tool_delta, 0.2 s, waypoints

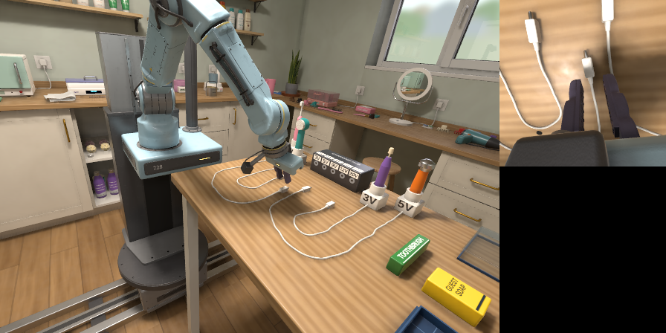R 116 310 617, 31 92 25, 62 0 -78, 21. Base. Camera 366, 3 42 90, 100 -8 0

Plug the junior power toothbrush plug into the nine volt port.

R495497522501499500500 B500500500
